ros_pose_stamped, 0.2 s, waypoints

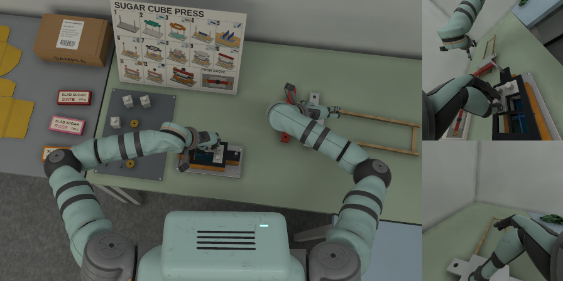R 556 -306 119, 56 -30 -77, -27 -95 17, 81, tips 12 -17 100, 17 93 103, 3 96 102. L 411 42 100, 2 -1 -100, -41 91 -2, 6, tips 13 -30 105, 20 -48 105, 5 -50 105. Base. Camera 83 21 1234, 29 1 -96, 4 -100 0
right_pose: {position: {x: 0.5556, y: -0.3058, z: 0.1189}, orientation: {x: 0.935, y: -0.105, z: 0.316, w: 0.124}}
right_gripper: {position: 0.0806}
right_thumb: {thumb_x: 0.0122, thumb_y: -0.0166, thumb_z: 0.1000}
right_index: {index_x: 0.0173, index_y: 0.0931, index_z: 0.1025}
right_middle: {middle_x: 0.0029, middle_y: 0.0955, middle_z: 0.1017}
left_pose: {position: {x: 0.4115, y: 0.0420, z: 0.0998}, orientation: {x: -0.208, y: 0.978, z: -0.009, w: 0.007}}
left_gripper: {position: 0.0059}
left_thumb: {thumb_x: 0.0132, thumb_y: -0.0304, thumb_z: 0.1045}
left_index: {index_x: 0.0205, index_y: -0.0479, index_z: 0.1051}
left_middle: {middle_x: 0.0054, middle_y: -0.0499, middle_z: 0.1054}
base: {forward: 0.0000, left: 0.0000, turn_left: 0.000}

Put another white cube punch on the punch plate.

right_pose: {position: {x: 0.5556, y: -0.3057, z: 0.1190}, orientation: {x: 0.935, y: -0.105, z: 0.316, w: 0.124}}
right_thumb: {thumb_x: 0.0123, thumb_y: -0.0166, thumb_z: 0.1000}
right_index: {index_x: 0.0174, index_y: 0.0963, index_z: 0.1008}
right_middle: {middle_x: 0.0030, middle_y: 0.0956, middle_z: 0.1017}
left_pose: {position: {x: 0.4118, y: 0.0425, z: 0.0938}, orientation: {x: -0.208, y: 0.978, z: -0.009, w: 0.008}}
left_gripper: {position: 0.0000}
left_thumb: {thumb_x: 0.0142, thumb_y: -0.0364, thumb_z: 0.1025}
left_index: {index_x: 0.0200, index_y: -0.0454, index_z: 0.1036}
left_middle: {middle_x: 0.0054, middle_y: -0.0459, middle_z: 0.1034}
base: {forward: 0.0002, left: -0.0002, turn_left: 0.000}
